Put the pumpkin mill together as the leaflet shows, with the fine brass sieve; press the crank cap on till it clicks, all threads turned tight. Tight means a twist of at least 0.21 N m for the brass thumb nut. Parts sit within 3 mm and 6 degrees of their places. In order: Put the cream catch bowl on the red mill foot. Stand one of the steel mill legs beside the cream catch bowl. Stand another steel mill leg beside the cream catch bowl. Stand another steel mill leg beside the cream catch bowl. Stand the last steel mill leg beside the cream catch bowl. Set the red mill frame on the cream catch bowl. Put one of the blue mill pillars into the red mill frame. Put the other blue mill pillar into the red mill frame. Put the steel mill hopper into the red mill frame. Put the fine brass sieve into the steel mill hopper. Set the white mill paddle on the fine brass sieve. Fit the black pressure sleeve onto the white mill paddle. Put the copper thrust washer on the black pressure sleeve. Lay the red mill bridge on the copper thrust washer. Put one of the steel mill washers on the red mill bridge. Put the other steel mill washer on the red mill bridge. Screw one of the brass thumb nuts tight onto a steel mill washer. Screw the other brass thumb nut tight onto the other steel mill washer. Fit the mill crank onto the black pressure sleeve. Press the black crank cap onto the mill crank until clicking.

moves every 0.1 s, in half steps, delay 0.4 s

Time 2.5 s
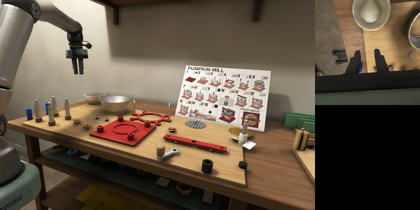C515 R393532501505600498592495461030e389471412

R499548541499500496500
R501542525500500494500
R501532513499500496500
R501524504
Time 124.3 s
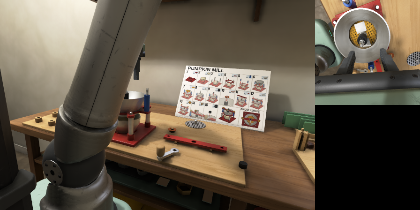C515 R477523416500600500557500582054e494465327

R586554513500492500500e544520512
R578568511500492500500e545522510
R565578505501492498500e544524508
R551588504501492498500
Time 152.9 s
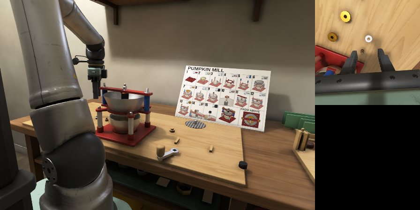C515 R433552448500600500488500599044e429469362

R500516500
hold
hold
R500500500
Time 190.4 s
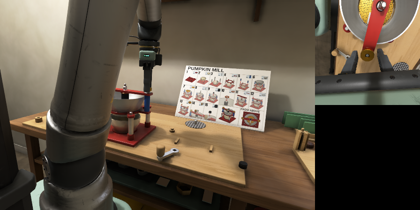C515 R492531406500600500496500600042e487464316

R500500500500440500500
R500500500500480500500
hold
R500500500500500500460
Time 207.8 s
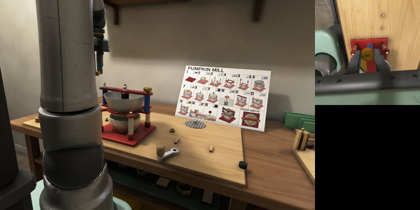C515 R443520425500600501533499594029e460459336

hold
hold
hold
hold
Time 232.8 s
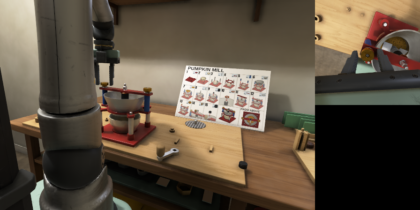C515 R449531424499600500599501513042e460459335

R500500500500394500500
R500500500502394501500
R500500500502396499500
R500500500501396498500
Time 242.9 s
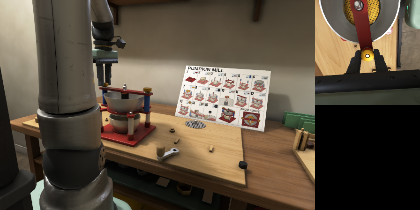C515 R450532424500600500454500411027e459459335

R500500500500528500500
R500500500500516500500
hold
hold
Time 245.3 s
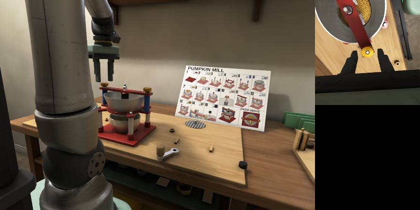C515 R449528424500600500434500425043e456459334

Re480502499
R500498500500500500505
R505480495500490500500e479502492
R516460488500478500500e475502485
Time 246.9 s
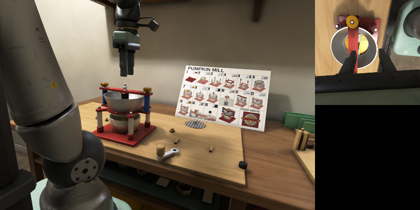C515 R477519400499600501481501402048e437463319

R570566463501466498500
R567574466499466498500
R559582473499468498500
R552586477500468500500
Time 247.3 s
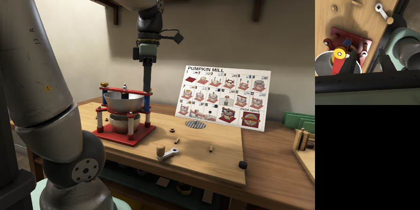C515 R495529388499600501506501400048e439462317

R540584484500466500500
R527578491501468498500
R516566496501468498500
R509556498501470498500
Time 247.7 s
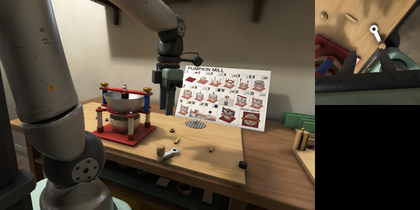C515 R509545381499600501531501405048e446461321

R502542499501476498500
R501530498501484498500
R500516500500492500500
hold
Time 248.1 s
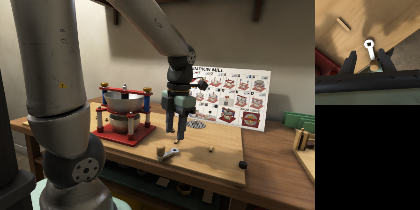C515 R516562378499600501554501416048e455459328

hold
R500508500
R502518501
R502522499499502498500
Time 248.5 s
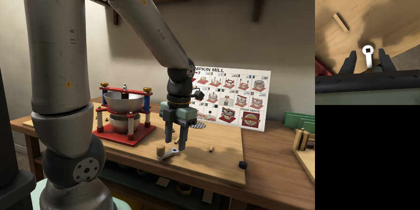C515 R516569378499600501564501423048e459459331

R501520498
R501514498
R501510498
R500506500
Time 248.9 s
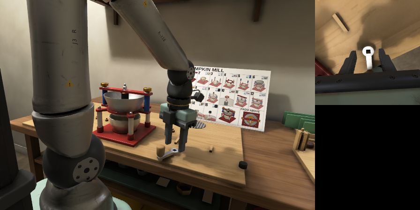C515 R516571378499600501564501423048e460459332

hold
hold
R500500500500500500460
R500500500500500500460
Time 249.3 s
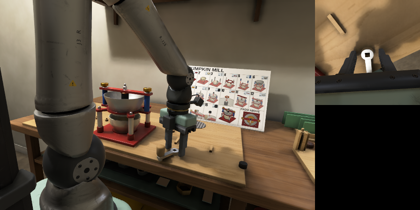C515 R517575378500600500564500423048e462459333

R500500500500500500460
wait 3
R500500500500500500466
hold
R500498500
R500486500500498500500
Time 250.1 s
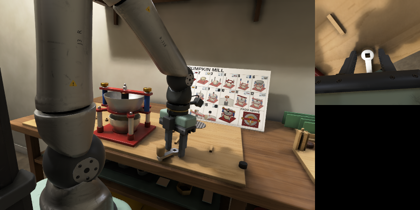C515 R517575378500600500564500423034e462459333

R500470500500494500500
R498452501500490500500
R493436504498488499500
R487420509498488499500
R480410513499488502500
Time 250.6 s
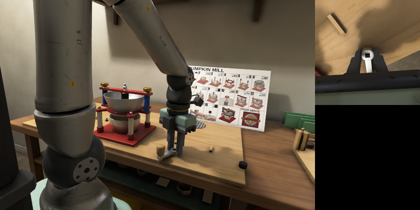C515 R517574378500600500564500423027e461459333

R472406519499488502500
R464410525500488500500
R459414530500488500500
R451420534499488502500
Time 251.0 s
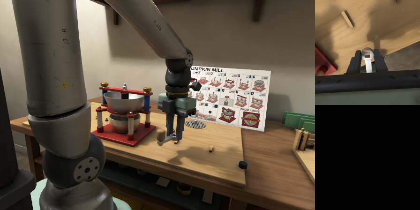C515 R515560379501600500570499429027e454459326

R445428541499490502500e485502494
R440434546499490502500
R436442551500488500500
R433452556500488500500
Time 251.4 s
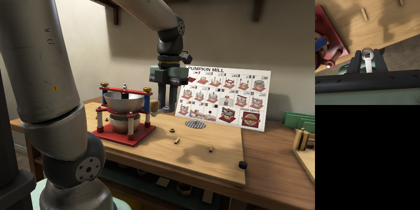C515 R507540384501600500577499436027e447461319

R429466562499488502500
R429478564499488502500
R436492561502488501500
R443504557502488501500
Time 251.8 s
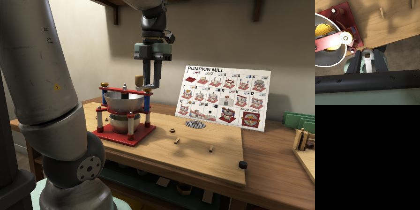C515 R494525394501600500582499443027e445461318

R454514548499488502500
R468520535499490502500
R480522519502492501500
R492522508502494501500
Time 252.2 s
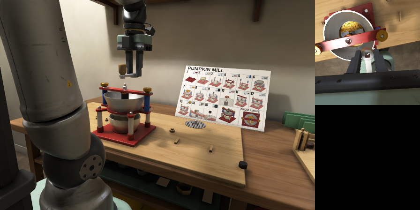C515 R479519407501600500587499450027e449460322

hold
hold
R501500498
hold
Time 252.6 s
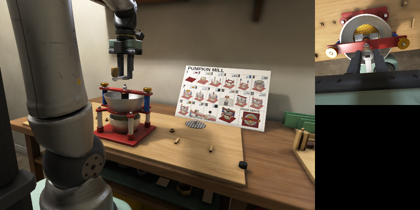C515 R471523415500600500590499457027e452459327

hold
R502504501500496500500
R501508502500494500500
R499510502
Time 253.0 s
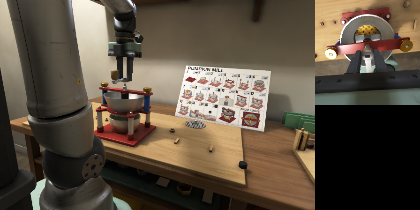C515 R471525415500600500591500458027e452459327

R500508500
R500508500
R500510500
R500510500
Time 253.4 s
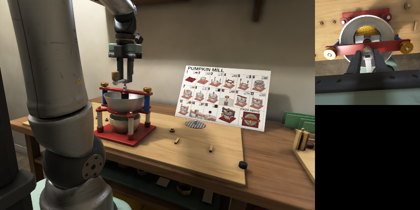C515 R471526416500600500592500461027e452459327

R500510500
R500510500
R500510500
R500510500
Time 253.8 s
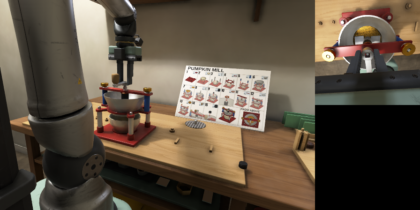C515 R471528416500600500592500461027e453459327

R500510500
R500510500
R500508500
R500504500
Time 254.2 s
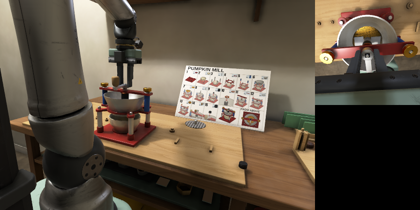C515 R471531416500600500592500461027e453459328

R500504500
hold
hold
R500500500
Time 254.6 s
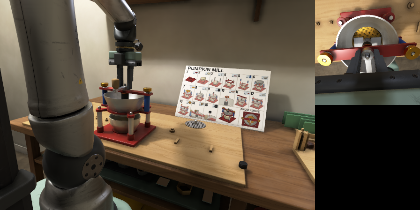C515 R471532416500600500592500461027e453459328

hold
hold
hold
R500500500500500500515
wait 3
R500494500
R500482500
R502468499500502500500
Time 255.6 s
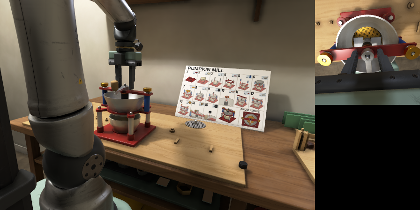C515 R471532416500600500592500461042e453459328

R510458494500508500500
R525454486500512500500
R547458473500516500500
R566470462500518500500
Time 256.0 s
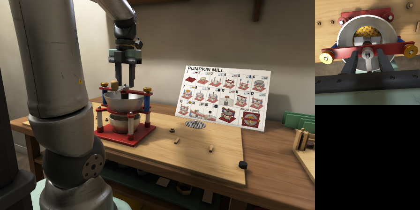C515 R471530415500600500592500461042e453459328

R581486454500516500500
R589502448498516499500
R591516446498516499500
R589526448500516500500
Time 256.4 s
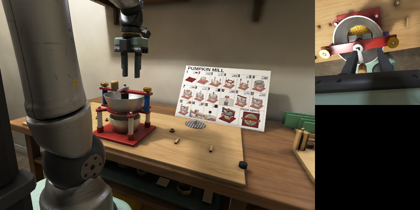C515 R479520411500600501587500451042e451459325

R586532449501518498500
R586536451499518498500
R586538451498516499500
R586540451500516500500
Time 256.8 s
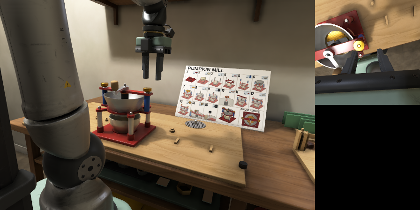C515 R498522400500600500581500441042e450460323

R586542451501516498500
R583542452501516498500
R583544452500516500500
R583546452498518499500
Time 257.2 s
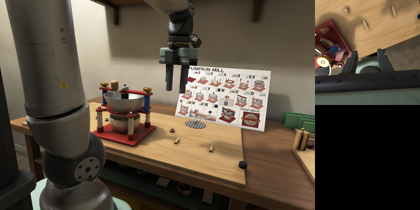C515 R518530389500600500572500431042e453459326

R582548452499518498500
R581548454501516498500
R579552455501516498500
R574558458500516500500
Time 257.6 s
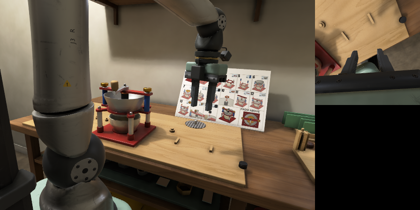C515 R536539378499600500563500422042e460459331

R564560462500516500500
R551558472499516498500
R532554482499518498500
R517548490500516500500
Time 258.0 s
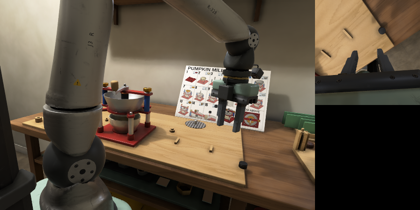C515 R554551368500600500552500415042e472460339

R507538496500510500500
R501524498501506498500
R500510500
R500502500
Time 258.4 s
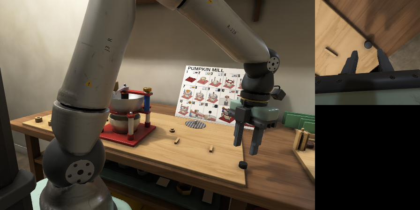C515 R564563363500600500541500409042e485463344

hold
hold
R499510502
R499522502
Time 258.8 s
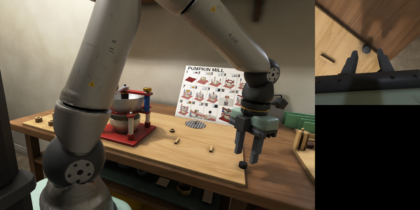C515 R564568362500600500537500407042e487464346

R499526502
R499524502
R499518502
R500512500499500502500
R498506499
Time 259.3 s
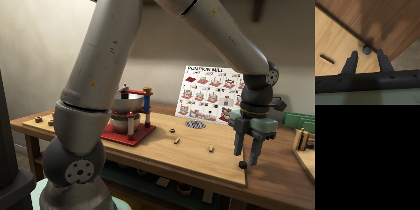C515 R564570362500600500538500407042e488464346

R500504500
R500502500500500500460
R500500500500502500460
R500498500500502500466
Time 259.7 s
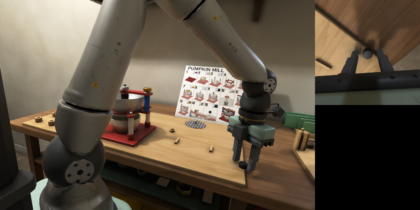C515 R564574363500600500538500407042e491465348

hold
R500498500
R498486501
R497470503
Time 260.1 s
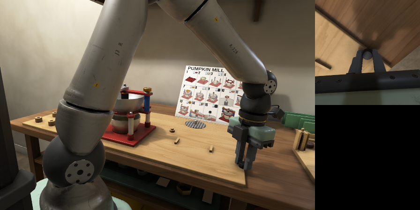C515 R564575363499600500537500407021e491465348

R490454506
R480440511
R463430521
R448428529
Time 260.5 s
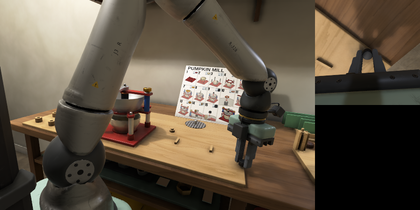C515 R564573363499600500537500407021e490465347

R439432535
R434436538
R429440541
R426444542
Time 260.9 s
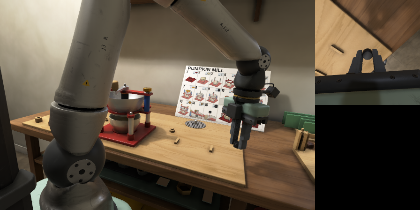C515 R558559366500600500537500407021e481462344

R423450545
R421452545
R421454545
R421456547
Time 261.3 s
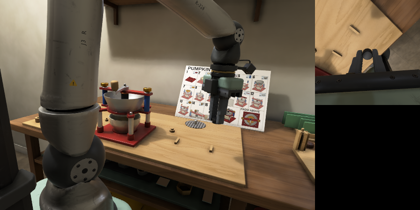C515 R543545375500600500537500407021e467459336

R421460547
R418462548
R418464548e475502487
R417466548
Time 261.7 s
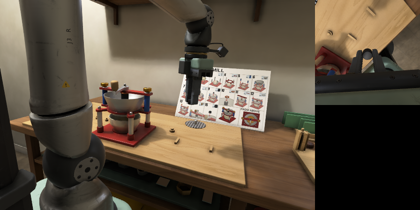C515 R525534385500600499537499407021e458459329

R416470550
R416474550
R414480549
R414484549
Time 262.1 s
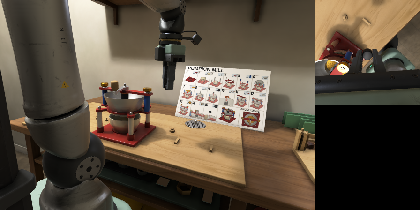C515 R507526395500600499537499407021e452459324

R421492547
R431502541
R444510532
R456516525
